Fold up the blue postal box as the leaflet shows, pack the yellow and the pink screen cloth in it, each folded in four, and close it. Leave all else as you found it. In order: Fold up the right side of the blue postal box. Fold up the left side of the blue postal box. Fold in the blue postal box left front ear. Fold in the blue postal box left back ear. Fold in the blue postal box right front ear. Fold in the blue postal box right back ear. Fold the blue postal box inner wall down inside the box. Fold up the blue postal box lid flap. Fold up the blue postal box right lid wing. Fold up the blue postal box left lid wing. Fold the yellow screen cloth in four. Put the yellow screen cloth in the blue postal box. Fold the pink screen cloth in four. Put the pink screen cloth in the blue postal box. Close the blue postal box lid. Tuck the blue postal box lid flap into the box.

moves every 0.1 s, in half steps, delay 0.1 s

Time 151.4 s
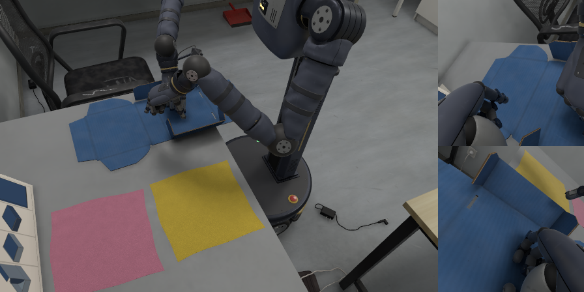C550 R479711464500600499530499405018t516524605i517569606m507544573r491540565l479539559e473647564 L470685433500600500599500484071t515512623i515396624m506456574r490460566l478461560e556678402

R500496504500500500500t502488515i497516516m500500501 L505498498499508497500
R500482506498500499500t499475518i497531518r500500501l500500501 L510496496499510497500
R501476509498500499500t494469513i498534512 L515496495498514495500
R500476511497500497500t496470502i501527502 L515498495497518492500
R497464512493498495500t500479497i501509499 L515498495497520492500
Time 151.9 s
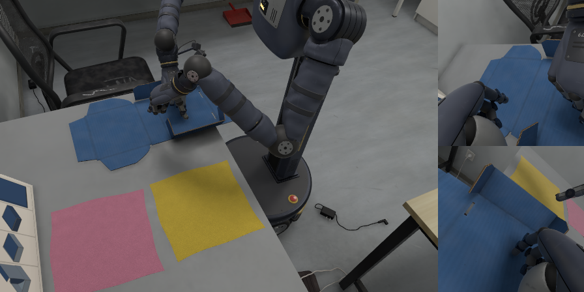C550 R479705465500600498530498405060t513497624i514602624m507544574r491540566l478539560e473644567 L473684432503600498597496474071t515512623i515396624m506456574r490460566l478461560e556676398

R501450513491498496500t503493499i501502500 L517496496497520492500
R507448516492498499500t502500501i500499500 L519496495497518492500
R508452516492496499500t501503501 L519498497497518492500
R510458517491496496500 L516498498497520492500
R509466521491498496500 L516500498497520490500
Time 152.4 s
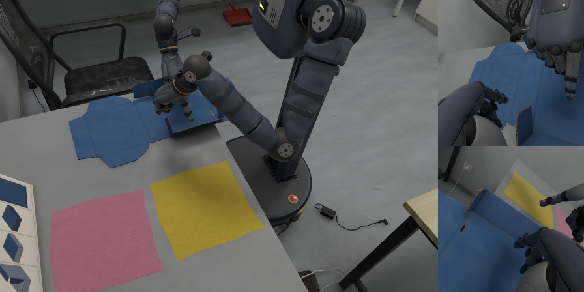C550 R480692469503599490532489406073t515486622i516605624m507544574r490540566l478539560e474639575 L478683431510599494590488457071t515512623i515396624m506456574r490460566l478461560e555673394

R513474527493496495500 L515500500497520490500
R520476532493496495500 L516500502495520491500
R524478536494496498500 L514500503497520492500
R525482540494496498500 L513500505497520492500
R528484542493496497500 L513500505496520494500
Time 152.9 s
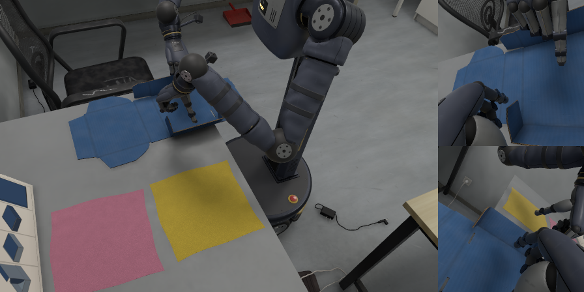C550 R485685477507598483535482408072t515487623i516606623m507544574r490540566l478539560e479634586 L482683431516598488578480441071t515512623i515396624m506456574r490460566l478461560e553671391

R531488541494498498500 L513502505494520493500
R532492539494498498500 L512504507494520493500
R535498536495496496500 L512506507495520496500e493488486
R535504531495496496500 L512510507495520496500e495482476
R537512530494496498500 L512512507495520496500e494484483
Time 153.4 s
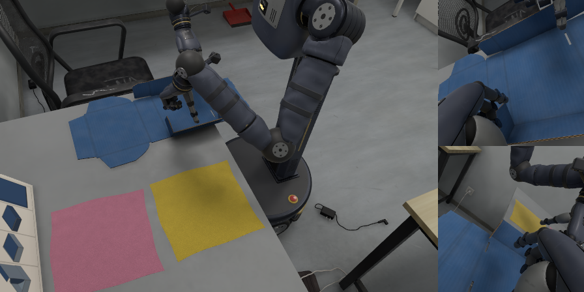C550 R494683487509597477537476410072t515487623i516606623m507544574r490540566l478539560e487629597 L486684432518596479564472429071t515512623i515396624m506456574r490460566l478461560e550668388

R540520529494496498500 L510514506495520496500
R535528525494496498500 L510516508495522496500
R527532518 L510518508496520494500
R520536510499498497500 L508522507495518496500
R513538505499498497500 L506526507495518496500
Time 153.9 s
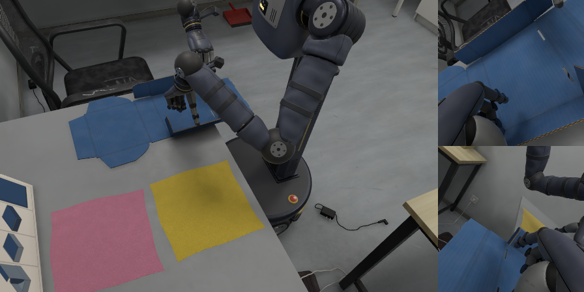C550 R503689494512596473539471413072t515487623i516606623m507544574r490540566l478539560e493629602 L489689434517594471548466419071t515512623i515396624m506456574r490460566l478461560e549667387

R508540501498500499500 L504534506497514497500
R506540500498500499500 L501540507498508499500
R504532502498500499500 L501536507498506499500
R503520499 L502524505
R501510498 L501512503
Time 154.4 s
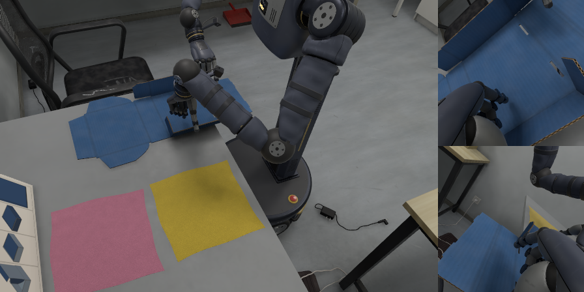C550 R505699494513595472539469413072t515487622i516606623m507544574r490540566l478539560e494633600 L489698436516593466538463416071t515512623i515396624m506456574r490460566l478461560e550668389

hold
hold
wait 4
L502498501
hold
L500500500
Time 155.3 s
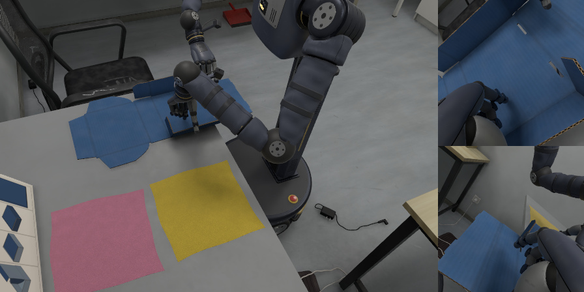C550 R505700494513595472539469413072t515487622i516606623m507544574r490540566l478539560e494633600 L489699436516593466539463416071t515512623i515396624m506456574r490460566l478461560e550668389

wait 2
L500502500
L500506500
L500510500
R500500500 L500510500
L500508500
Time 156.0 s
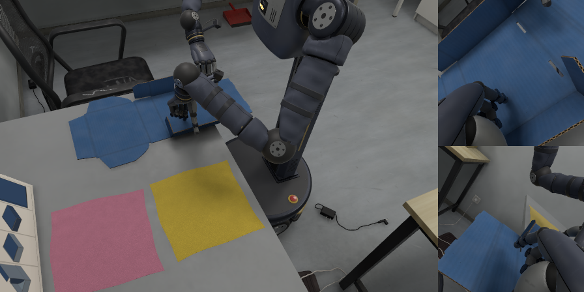C550 R505700494513595472539469413072t515487622i516606623m507544574r490540566l478539560e494633600 L489700436516593466539463416071t515512623i515396624m506456574r490460566l478461560e551668389

L500506500
L503508499
L503508499i500497499
L501508498
Li501496499
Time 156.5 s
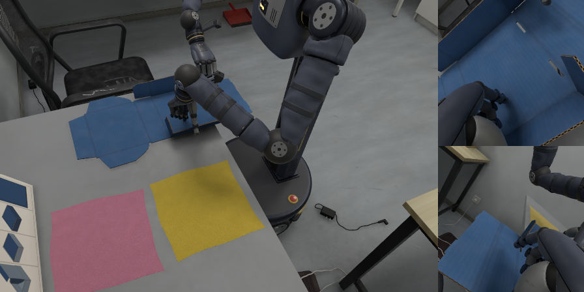C550 R506700494513595472539469413072t515487622i516606623m507544574r490540566l478539560e494633600 L489701436515593467539464415070t515512623i515397624m506456574r490460566l478461560e552669389

hold
L500508500496500498500i500496499
L502508501i500495498
hold
hold
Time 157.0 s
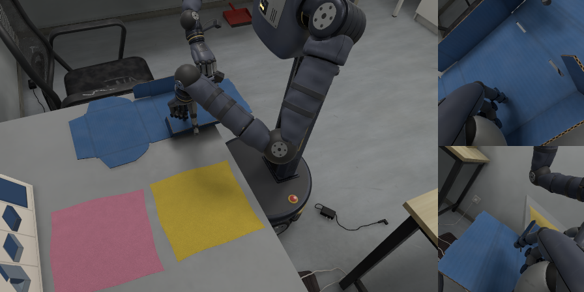C550 R506700494513595472539469413072t515487622i516606623m507544574r490540566l478539560e494633600 L489701436515593467539464415071t515512623i515396624m506456574r490460566l478461560e552669389

Li501494498
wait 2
Rt500501500
Li501494498
hold
Li501493497
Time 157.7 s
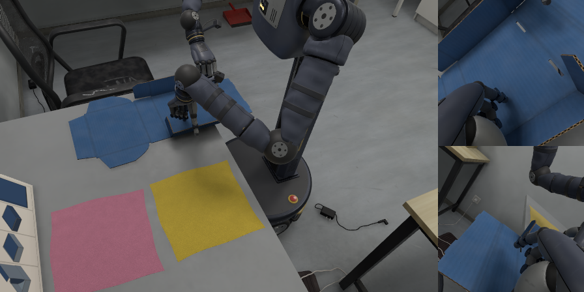C550 R506700494513595472539469413072t515488622i516606623m507544574r490540566l478539560e494633600 L489701436515593467539464415071t515512623i515396624m506456574r490460566l478461560e552669389

Rt500501500
Rt500500499
Rt500498499
Rt500496498
Rt499496499 L500510500t501497501i501494498
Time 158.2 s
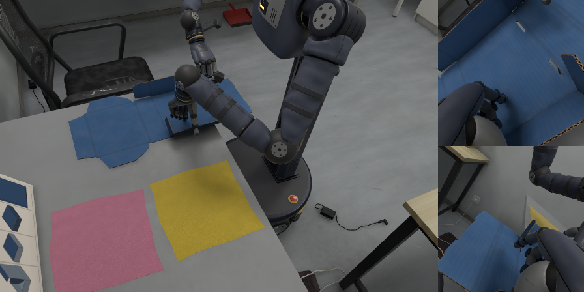C550 R506700494513595472539469413073t515487621i516606623m507544574r490540566l478539560e494633600 L489701436515593467539464415071t515512623i515396624m506456574r490460566l478461560e552669389

Rt500501501 Lt502495501i500495498
Rt500503502 Lt503485503
Lt502484502
Rt500502501 Lt502483501
Lt502483500
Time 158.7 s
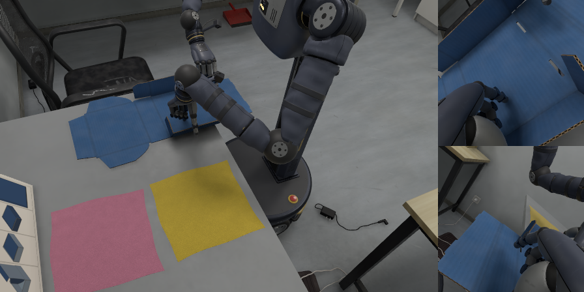C550 R506700494513595472539469413073t515487622i516606623m507544574r490540566l478539560e494633600 L489701436515594468539465415056t518497626i515396624m506456574r490460566l478461560e552669389

Lt502480499
L502510501t503478497i500496499
Lt502479496
hold
Lt500497499
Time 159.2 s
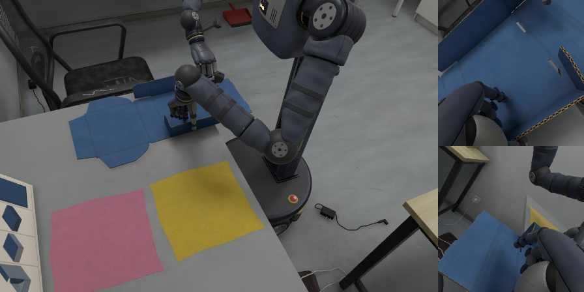C550 R506700494513595472539469413072t515488623i516606623m507544574r490540566l478539560e494633600 L489701436515593468539464415028t521469623i515395624m506456574r490460566l478461560e552669389

hold
hold
hold
Li500498499
hold
hold
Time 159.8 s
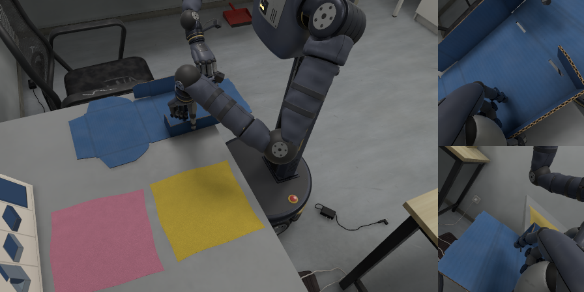C550 R506700494513595472539469413072t515488623i516606623m507544574r490540566l478539560e494633600 L489701436515594468539465415027t521468623i515396624m506456574r490460566l478461560e552669389

hold
Li500497499
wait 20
Lt495502501
Lt493502501
Lt493501501
Lt496499500i500498500
Lt498497499
